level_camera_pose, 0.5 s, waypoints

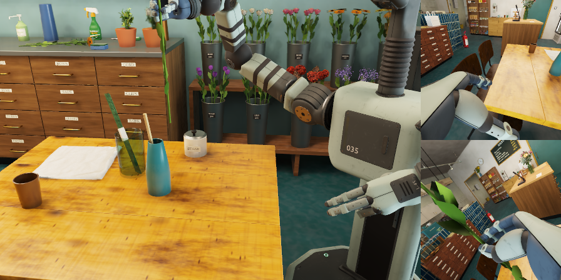R -118 54 890, -7 10 -99, -100 3 8, 3, tips 12 30 104, 19 45 105, 5 45 105, -8 36 47. L 242 349 546, -35 67 66, 87 -3 49, 81, tips 13 11 103, 20 -88 105, 6 -89 105, -8 -34 55. Camera 1232, -1 39 92, 100 2 0
R471514473493510401400503508003t500500500i500500500m500500500r500500500 L560587386465567566587497549081t500500500i500500500m500500500r500500500

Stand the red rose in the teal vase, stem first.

R464514473493495400400502507000t500507498i499497499m501497499 Lt500499500i500499499r500500499
